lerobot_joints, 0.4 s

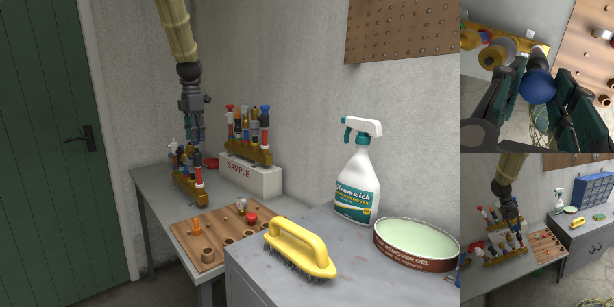R joints 139 3 7 97 -9 -43 53, 789 -187 279, 0 0 -100, -68 -73 0, 36. Torso joints 728. Camera 16 -543 449, 92 27 -28, 27 -96 -4
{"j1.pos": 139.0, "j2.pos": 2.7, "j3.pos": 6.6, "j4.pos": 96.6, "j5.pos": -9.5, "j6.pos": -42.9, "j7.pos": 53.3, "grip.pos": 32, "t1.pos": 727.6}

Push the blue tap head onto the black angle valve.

{"j1.pos": 137.6, "j2.pos": 2.5, "j3.pos": 6.3, "j4.pos": 96.9, "j5.pos": -9.5, "j6.pos": -41.2, "j7.pos": 53.2, "grip.pos": 0, "t1.pos": 727.5}
